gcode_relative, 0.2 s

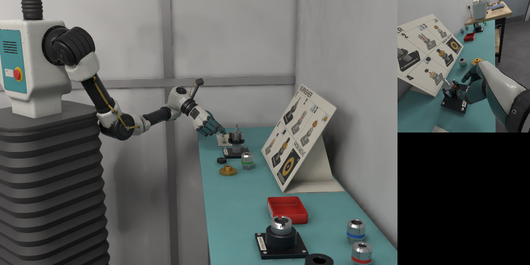R 511 -371 98, 53 -58 -62, -74 -67 0, 12, tips 15 28 124, 15 66 125, 6 44 74, -10 40 66, -22 39 60. Base. Camera -884 -1444 578, 73 63 -27, 65 -76 -2

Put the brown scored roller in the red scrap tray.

G91 G1 X6.7 Y-7.5 Z-6.3 A0.0 B0.0 C0.0 S12.2
